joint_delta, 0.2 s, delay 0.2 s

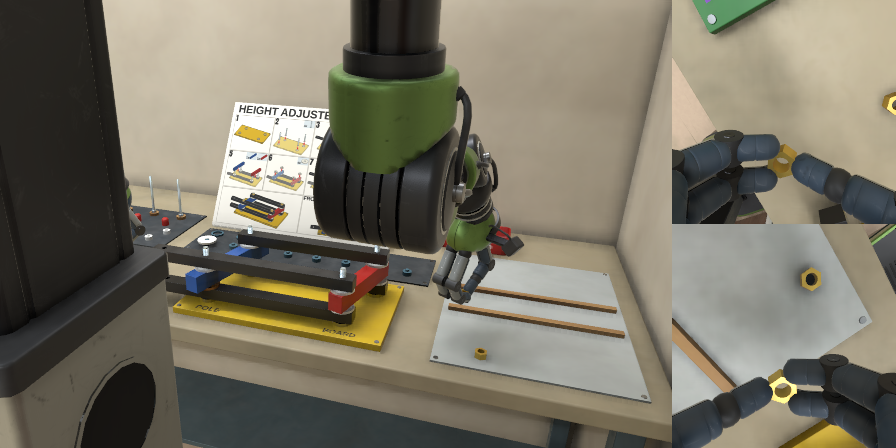R joints 5 -3 87 -19 -53 -147, 484 -279 61, -6 3 -100, -86 51 7, 8, tips 0 -16 129, 12 8 130, -12 9 131. L joints 25 -5 89 32 -66 115, 436 339 57, -6 4 -100, 86 -51 -7, 7, tips 0 13 128, 12 -11 131, -12 -11 130. Torso joints 799. Base. Camera -315 -298 496, 89 26 -38, 28 -96 2

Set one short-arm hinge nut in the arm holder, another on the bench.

R500501496499504501492t500504498i500497498m500495497 L500501495501504498493t500496498i500504498m500505497 T456 B500500500
